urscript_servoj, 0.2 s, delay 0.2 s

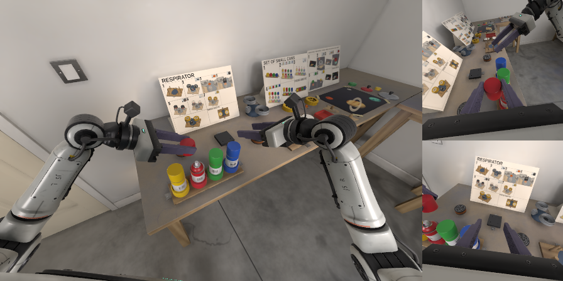R joints 29 21 -18 117 -138 78 -3, 564 -89 189, 63 52 -57, 64 -77 0, 64. L joints 19 40 -11 128 -111 73 -13, 467 117 190, 46 -68 -57, -83 -56 0, 48. Torso joints 381. Base. Head 6 45. Camera 151 8 532, 71 7 -71, 10 -99 0
servoj([0.5098, 0.3714, -0.3201, 2.0355, -2.4099, 1.3658, -0.0527]) # right
rq_move(127) # right
servoj([0.3396, 0.6975, -0.2006, 2.2260, -1.9318, 1.2802, -0.2321]) # left
rq_move(160) # left
set_torso([0.381])
set_base([0.000, 0.000, 0.0000])
set_head([0.1017, 0.7825])

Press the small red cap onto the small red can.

servoj([0.3225, 0.6770, -0.2585, 2.2599, -1.8992, 1.2756, -0.2828]) # left
rq_move(166) # left
set_base([0.000, 0.000, -0.0001])
